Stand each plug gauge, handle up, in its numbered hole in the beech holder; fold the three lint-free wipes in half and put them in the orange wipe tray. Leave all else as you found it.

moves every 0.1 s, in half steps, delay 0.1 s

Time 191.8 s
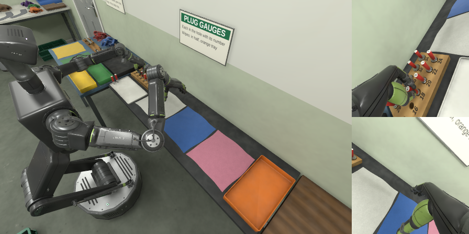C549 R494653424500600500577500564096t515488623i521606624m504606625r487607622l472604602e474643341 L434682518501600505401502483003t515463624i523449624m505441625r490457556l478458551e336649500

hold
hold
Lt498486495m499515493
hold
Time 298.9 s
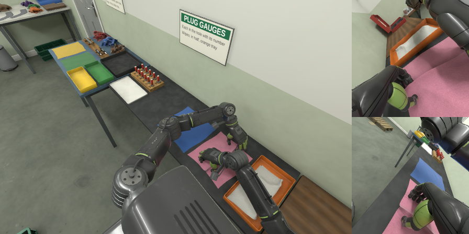C549 R536694338500600501436499577051t515513624i521579625m504580625r487579622l472581609e583664254 L574696364500600500436500577035t515476623i521428625m504424625r487432622l472429609e492649360

Rt501520496i500492499 L498506499t500507501i500495500r500491500l500492500
Rt501516497i500493499m500496499r500498500l500498500 Lt500507500i500494500m500498500
Rt500504500m500496500r500496500l500496500 Lt500508501
Rt500497502i500496500r500496500l500495500 L498504499t500510501i500497501
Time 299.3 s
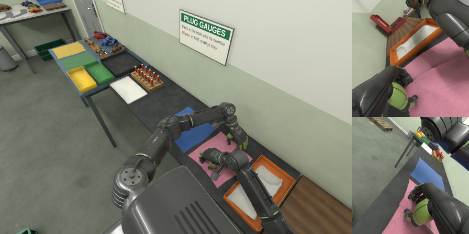C549 R536694338499600501436499577028t516533621i521575625m504577625r487574622l472577609e583664254 L574696364500600500436500577038t515477623i521425625m504424625r487423622l472422609e492649360

R503506495t500495502r500496500 Lt500509501i500497501
Rt500495501r500498500 Lt500500501i500500501r500506500l500505500
Rt500493501i500499500m500499500r500501500l501501500 Lt500491499i500503500m500502500
Rt499490501i500501500m500500501r500505500l501504500 Lt501484498i500507499m500504500
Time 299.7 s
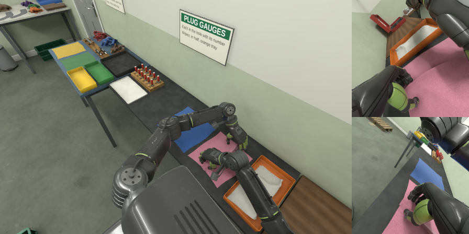C549 R536694339499600502436498577028t516531623i521574625m504575625r487570622l472572609e583665254 L574696364500600500436500577043t515482624i521424625m504423625r487423622l472422609e492648360

Rt499489501m500501500r500506500l500505500 Lt501482496i500509498m500504499
Rt499489501l500504500 Lt500491498i500508499m500503499r500502500l501502500
Rt500489501 Lt499513502i500499500m500499500r500496500l501497500
Rt500489502i500501501 Li500498501r500496500
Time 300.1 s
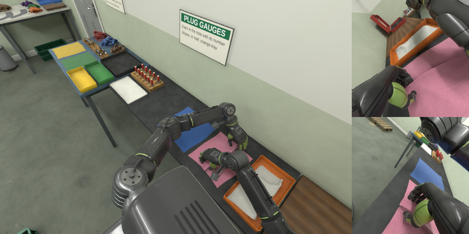C549 R536694338499600502436498577035t515525623i521574625m504575625r487575622l472577609e583665254 L574696364500600500436500577024t516465621i521427625m504426624r487428622l472426609e492649360

R501498498500500500500t500489502 L501498498500500500500i500498501m500498501l500496500
Rt500489502 Lt500509501
Rt500491500 Lt500508501
Rt500493500 Lt499508501i500499500
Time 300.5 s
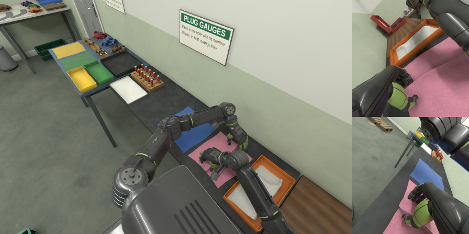C549 R536693339499600501436498577042t515518625i521575626m504575625r487576622l473577609e583664254 L574696364500600499436501577037t516477624i521425626m504425625r487425622l473423609e492649360

hold
Rt500497500 Lt499507501
Rt500505499i500495499m500499500r500494500l500494500
Rt500508499i500494499 Lt500502500i500501500r500503500l500503500
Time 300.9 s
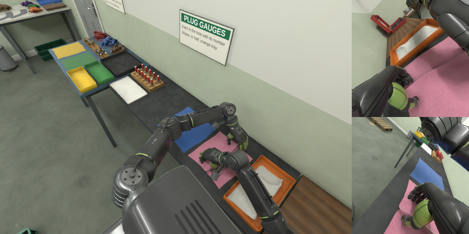C549 R536694338499600501436498577045t515515624i521576626m504575625r487576622l473577609e583664254 L574696364500600499436500577041t515481625i521424626m504425625r487424622l473423609e492649360

R501502498i500496499r500496500l500497500 L498502499t500502500m500501500r500501500l500501500
R498502499t500503500i500502500m500501500r500503500l500503500
Rt500501500i500505500r500506500l500506500 L498504499
R498504499
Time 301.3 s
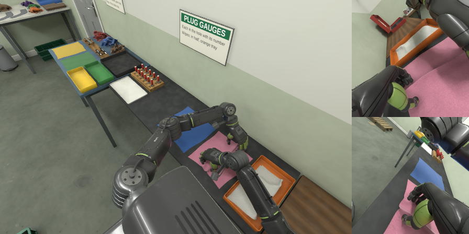C549 R536694338499600501436499577041t515517624i521572625m504575625r487572622l472574609e583664254 L574696364500600500436500577041t515481624i521425626m504425625r487426622l473424609e492649360

Rt500501500l500503500 Lt500502500
hold
L498506499i500501499
Rt500506500i500496500m500496500r500495500l500495500 Lt500497500i500506499m500505500r500505500l500505500
Lt500496500
Rm500496500r500495500 Li500504500m500505500r500506500
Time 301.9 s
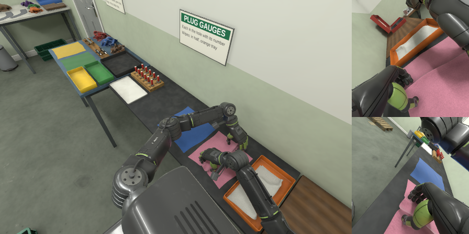C549 R536694338500600501436499577043t515516624i521575625m504575625r487575622l472577609e583664254 L574696364500600500436500577039t515480624i521427625m504426625r487426622l472425609e492649360

Rt500501500i500496500m500496500r500495500l500495500 L499504498t500496500i500503500m500505500r500506500l500505500
Ri500496500m500496500r500495500l500495500 Lt500496500i500503500m500505500r500506500l500505500
Ri500496500m500496500r500495500l500495500 Lt500495500i500503500m500505500r500506500l500505500
Ri500496500m500496500r500495500l500495500 Lt500499500i500503501m500506500r500506500l500505500
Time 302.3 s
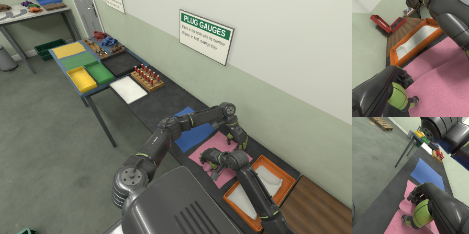C549 R536694338500600501436499577038t515516624i521570625m504569625r487568622l472570609e583664254 L574696364500600500436500577033t515480624i521432625m504430626r487434622l472431609e492649360

R501502498i500496500m500496500r500495500l500495500 Li500503501m500506500r500506500l500505500
Ri500496500m500496500r500495500l500495500 Li500504501m500503500r500506500l500505500
R501504498i500496500m500496500r500495500l500494500 Li500506500m500501500r500506500l500505500
Ri500496500m500496500r500494500l500494500 Li500507499m500500499r500506500l500505500
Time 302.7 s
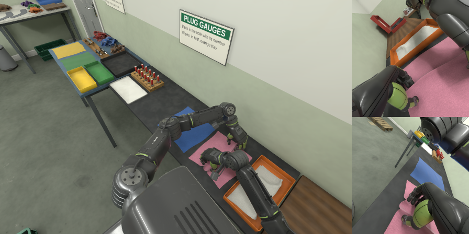C549 R536694338500600501436499577034t515516624i521566625m504565625r487562622l472564609e583664254 L574696364500600499437501577030t515480625i521436626m504434626r487442622l472438609e492649360

Ri500495500m500495500r500494500l501494500 Li500508499r500506500l500506500
Ri500495500m500495500r500494500l501494500 Lt500493499i500506498m500503499r500498499l500501500
Ri500495500m500495500r500494500l500494500 Lt501486498i500509497m500505499
Ri500495500m500495500r500494500l500494500 Lt500493500i500504499m500504500r500506500l501506500
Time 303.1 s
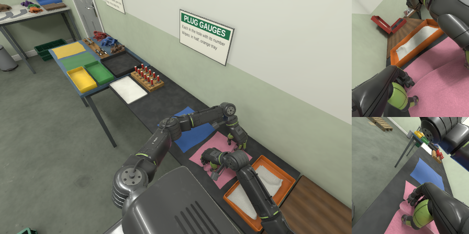C549 R536694338499600501436499577029t515516624i521561625m504560625r487555622l473557609e583664254 L575696363500600499437501577027t515478624i521438627m504435625r487448622l472443609e492649360

Ri500495500m500494500r500494500l500494500 Lt500496501i500501500m500504501r500504500l500506500
Ri500494500m500494500 Lt499498501m500503501r500505500l501506500
R501506496i500494500m500499499 Lt500496500m500505500r500504500l500504500
Ri500494499 Lt500495500m500506500r500503500
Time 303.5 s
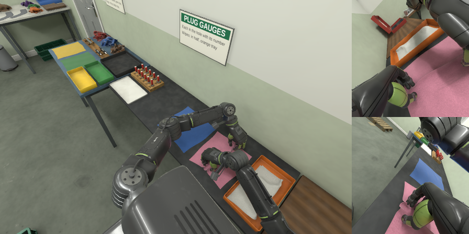C549 R536693339499600502436498577024t515517624i521555626m504557626r487548622l472550610e583664254 L574696364500600499436501577014t515469624i521439626m504440626r487450621l472448609e492649360

Ri500493499 Lt500495500m500506500
Rt501509500i500496499m500498500l500501500 Lt500495500m500506500
Rt501516498i500494498m500496499 Lt500494500m500501500
Rt502523495i499491496m500494498l500500499 Lt500493500
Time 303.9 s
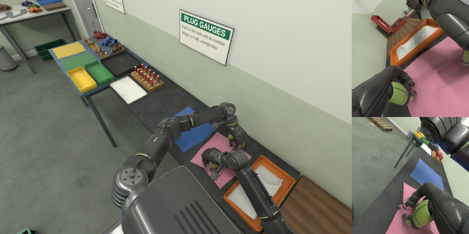C549 R536694339499600502436498577019t515519624i521550625m504556625r487548622l472549609e583664254 L574696364500600499436501577007t515465625i521440626m504445626r487453622l472451610e492649360

Rt502524495i499489496m500493498r500499500l500499500 Lt500492499m500499499
Rt502519495 Lt500492499
R499502498t502517496i499492497m500495499 L501504496t499491499
Rt502518495i499491496m500494499
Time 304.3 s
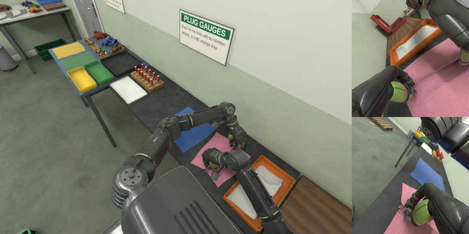C549 R536694338500600501436499577004t515529623i521546624m504551624r487547622l472549609e583664254 L574696364500600500436500577004t516461625i521440626m504445625r487453622l472451610e492649360

Rt502518495 Lt500492497i500504499m500501500r500496500l501496500
Rt502519495m501494498 Lt500484495i500509498m500505499r500498500l501498500
Rm501494498 Lt501477491i499512496m501507498
R499504498t502519494 Lt501477491i499510496
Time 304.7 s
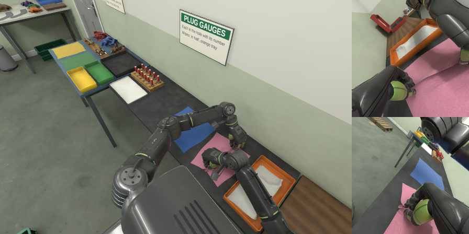C549 R536694338500600501436499577002t515530624i522546624m503549625r487547622l472549609e583664254 L574696364500600500436500577000t516458625i521443625m504445625r487451621l473449610e492648360

Rt501519494m501493497 Li499510496
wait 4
R499502496 L502500494
R499500496i497492496m500494497r500501500 L502498494t501479492
R499498498t501511497i498500499m499502499r499508501l498506501 L501496496t501490496i500503498m500498499r500493501l498494501
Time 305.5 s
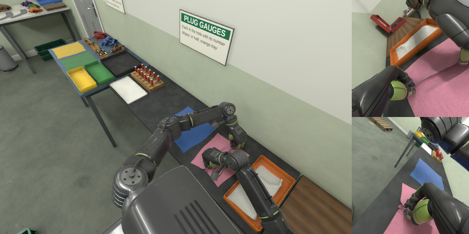C549 R536694339500600502436498577001t515531624i523546624m505549626r487547622l472549609e583664254 L574696364500600500436500577000t516457625i521443625m505447625r487451621l473449610e492649360

R499494498t500496500i500516502m499512500r499518501l497518502 L501492496t500511500i500490500m499487500r499482501l498482501
R499490498498500499500t500486500i500524501m500523500r500527501l500528500 L501490496t499524500i500481500m500483500r499471501l498476500
R499488498t500482501i500528500m501521500r500520500l501521499 L501488496502500501500t500528500i500480501m500480500r501479500l501482499
R499488498t500487501i499518500r502511499 L499486498t499520499i500488500r501489499
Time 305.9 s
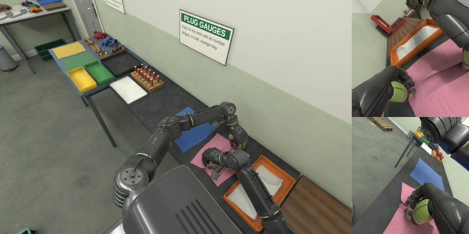C549 R536693338500600501436499577016t515529624i522559626m504560625r486562623l470565611e583664254 L574695364500600499436500577014t516464625i521435625m504436625r486434623l471433611e492648360

R499488498m500512500r501508498l502506499 L499486498r501497499l502493499
R499486498t500499500i500502500m500510500r501505499 L499486498
R501486498m500504500r500504500 L501486496t500501500
R501486498m500499500 L501486498
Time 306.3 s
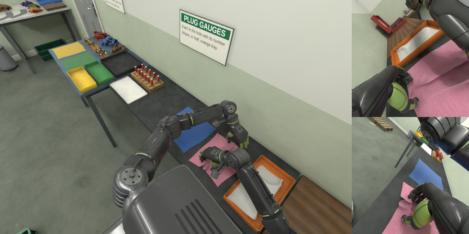C549 R536691338500600500436500577047t515516625i521577626m504578625r488577621l472578610e583663255 L574693364499600500436499577045t515483624i521423625m504423625r488423622l473421609e491647360

R501486498l500501500 L501486498
R499486498 L499486498
R499488498e507484504 L499488496
R499492498e512478503 L499490496
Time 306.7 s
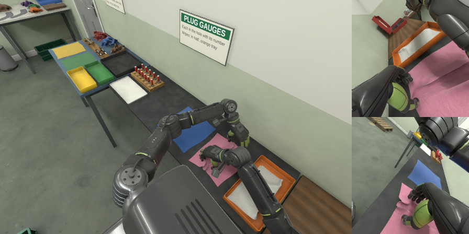C549 R536688339500600500436499577046t515516624i521577625m504578625r488578622l473580609e584661255 L574690364499600500436499577046t515484624i521423625m504423625r488422622l473420609e491646361

R501494496e510482503
Re505490503 L501496498
hold
R501498498500500500500
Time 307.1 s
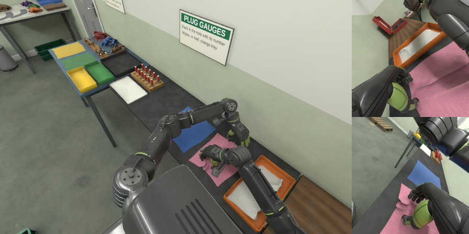C549 R536687338500600500436500577046t515516624i521577625m504577625r488578622l473580609e586658256 L574689364499600500436499577046t515484624i521423625m504423625r488422622l473420609e492646361

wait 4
L499498496
hold
hold
hold
R498498501t500491500i500509500m500509500r500509500l500509500 Lt500508500i500492500m500492500r500492500l500494500
R495496505 L496496499
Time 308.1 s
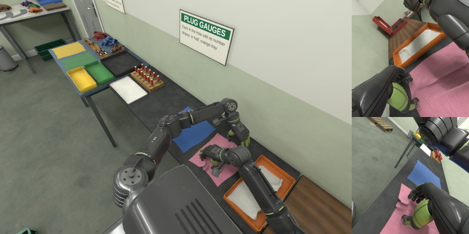C549 R536687338500600500436500577046t515516624i521577625m504577625r488578622l473580609e586658256 L574689364499600500436499577046t515484624i521423625m504423625r488422622l473420609e492646361

R492496506 L494496500
R492498508e499484512 L494498500l500498500
R494500509e501480511 L496500501l500498500
R495500505e499484510 L496500501
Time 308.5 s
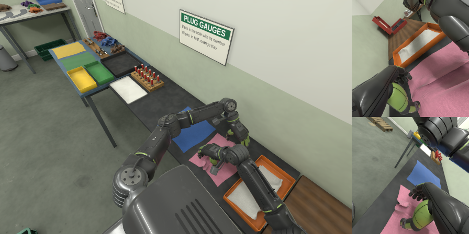C549 R535687340500600500436500577063t515508624i521586625m504586625r488587622l473589609e585656258 L573689364499600500436499577061t515491624i521415625m504415625r487415622l473414609e491646361

R495502503e500488506 L496502499
R498508501e501492504 L496506499
R498510499500500500500e503490503 L498510499
R501512498e504492501 L501512498502498501500
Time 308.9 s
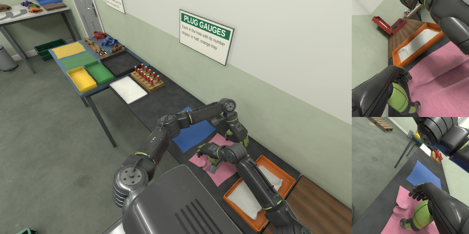C549 R534688342500600500436500577064t515508624i521586625m504586625r488587622l473589609e585653259 L573690365499600500436499577062t515492624i521415625m504415625r487415622l472412609e490646361

R501512498e504494499 L501512496
R499512496e502496501 L499512498
R499508496e504492501 L499510498
R501506498e504490501 L499506498
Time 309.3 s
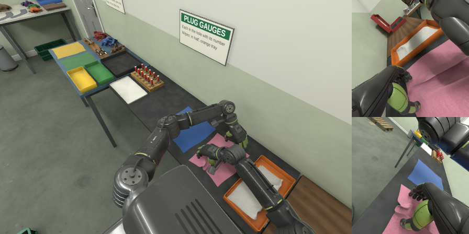C549 R534691342500600500436500577064t515508624i521586625m504586625r488587622l473589609e586652259 L573693365499600501436499577062t515492624i521415625m504415625r487415622l472412609e490648361

R501504498
L501500498
hold
hold
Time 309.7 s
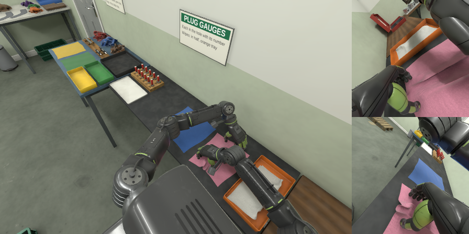C549 R534693342500600500436500577064t515508624i521586625m504586625r488587622l473589609e587650259 L572695365499600501436499577062t515492624i521415625m504415625r487415622l472412609e490648361

hold
R499500498 L499498496
R499502498 L499500496
R499504498 L499502498
L501502498
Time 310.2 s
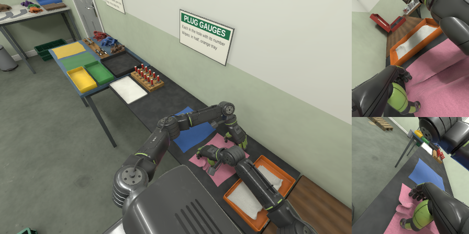C549 R534693342500600500436500577064t515508624i521586625m504586625r488587622l473589609e587651259 L572695365499600501436499577062t515492624i521415625m504415625r487415622l472412609e490649361

R501502496 L501504498
R501504496 L499504498
R501504498 L499504498
R501504498
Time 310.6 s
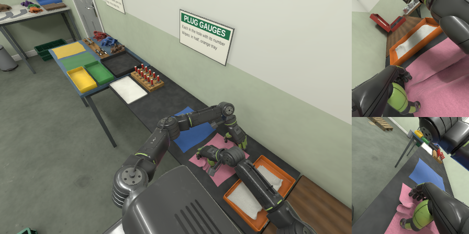C549 R534694342500600500436500577064t515507624i521586625m504586625r488587622l473589609e587651258 L573696365499600501436499577062t515492624i521415625m504415625r487415622l472412609e490649360

Rt500498500i500502500m500502501r500502500l500502499 Lt500502501i500498501m500497501r500498500l500499500
R501504496t500498500m500503501 Li500497500m499496501
Rt500498500i500503500 L501506496t501503500r500498500l500498500
Rt500498500i500501500m500504501 L501506496t501501500i500496500m499496501
Rt500496500i500502500m500506501r500502500l499505499 L501504496t501503500i500497500m500493501r500497500l500498499
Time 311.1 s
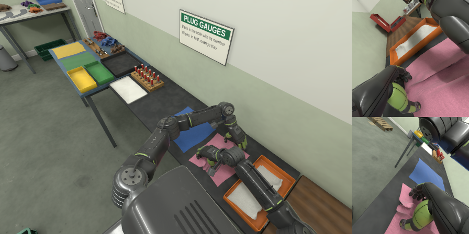C549 R533694342500600501436499577066t515506624i521588626m504586625r488589622l473587610e587652258 L573696365500600501436499577064t515493625i521413625m504415625r487413622l472411609e490649360

R503504495m500507501 Lt501503500m500491501
Li500499500m500490501
Rm500507501 Lt501503499m500490501
Rt500499500i500502500m500509501r500502500l500502499 Lt500505499i500498500m500488500r500498500l499495498
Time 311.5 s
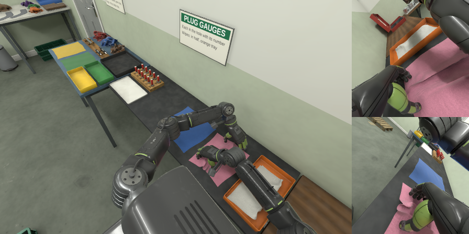C549 R534694342500600501436499577071t515503624i521590626m504588625r488590622l472592608e587652258 L573696365500600501436499577068t515495625i521410625m504414625r487410622l473412610e490649360

Rm499510500 L502504494t500503500m499487501
R501504496t500498500i500503500m499513500r500503500l500503499 Lt500503500i500497500m499485500r500497500l499493498
Rm499513500 Lt500501500i500497500
R501502496m500512500l500501500 L502504494m500488500
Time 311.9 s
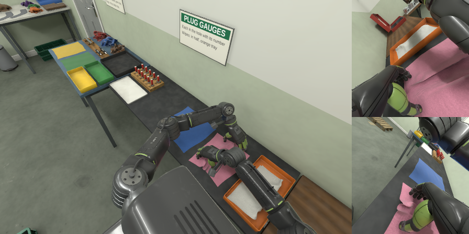C549 R534694341500600501436499577075t515502624i521592626m504591625r488592622l472594607e587652258 L573696365500600501436499576076t515499624i521409625m504409625r487408622l473410609e490649360

L502502494
Rt500497500i500502500m500510500r500502500l500501499 Lt500501500i500498500m500490500r500497500l500497499
R501502496 L502504492
Rt500496500i500504500m500510500r500504500l500503499 Lt500503501i500497500m500490500r500496500l500496498
